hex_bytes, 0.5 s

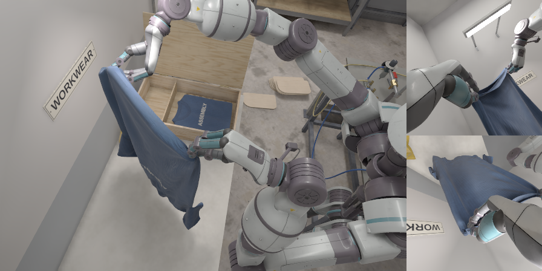R -230 542 583, -94 18 -29, 33 69 -64, 0, tips 23 55 151, 37 65 154, 7 65 153. L 26 539 303, -79 58 22, 55 81 -17, 0, tips 23 -53 151, 31 -72 154, 5 -70 153. Base. Camera 2146, 5 84 54, 100 -6 0

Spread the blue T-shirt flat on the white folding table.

800800800800800800FFF8008008008008008008008008007F57FA7F3800800800FFF80080080080280E8057FA80C7F8800800800
